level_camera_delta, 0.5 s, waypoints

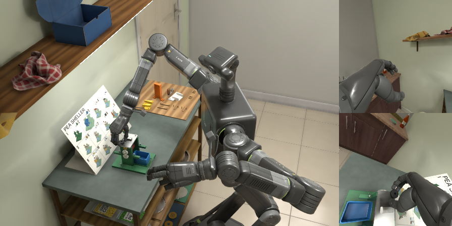R -279 1216 1416, 1 100 1, -67 1 -74, 27, tips 14 25 124, 24 67 125, 6 68 125, -10 43 57, -22 42 52. L -61 875 848, -67 65 35, 73 50 47, 61, tips 15 -8 124, 24 -85 125, 6 -85 125, -10 -40 66, -21 -39 59. Base. Camera 1382, -2 59 80, 100 3 0

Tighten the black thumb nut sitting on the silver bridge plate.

R499500501500434500500t501500500i500501500m500500500r500497510l501497507 L500500501500500500501t500500500i500500500m500500500r500500500l500500500 B500500500
